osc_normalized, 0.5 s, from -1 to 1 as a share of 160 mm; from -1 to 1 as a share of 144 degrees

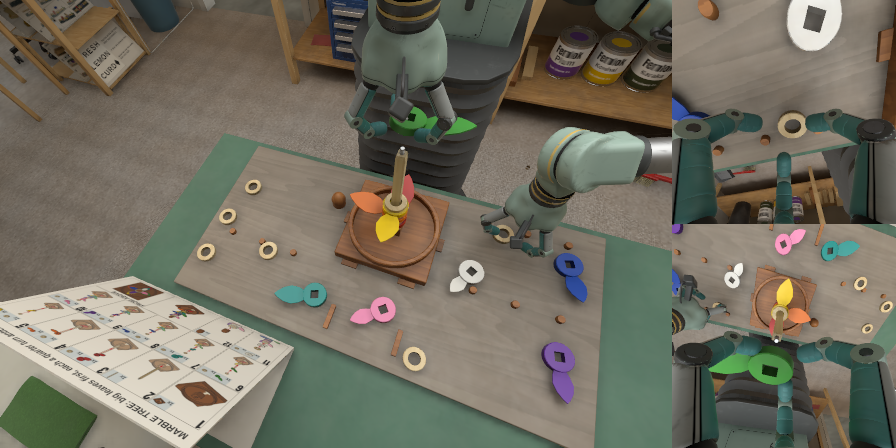R 412 18 339, 0 0 -100, -26 -96 0, 46, tips 0 -35 136, 21 12 130, -28 18 134. L 350 261 49, 1 0 -100, 25 -97 1, 52, tips 0 34 136, 30 -17 135, -29 -17 135. Base. Camera 734 94 684, -40 -25 -88, -37 92 -10

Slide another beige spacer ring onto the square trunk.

[0.009, -0.010, -0.202, 0.039, 0.056, -0.039, 0.57, 0.000, 0.000, 0.000, 0.000, 0.000, 0.000, 0.000, 0.000, 0.000, 0.011, 0.014, -0.200, 0.003, 0.002, 0.000, 0.26, 0.000, 0.000, 0.000, 0.000, 0.000, 0.000, 0.000, 0.000, 0.000, 0.000, 0.000, 0.000]
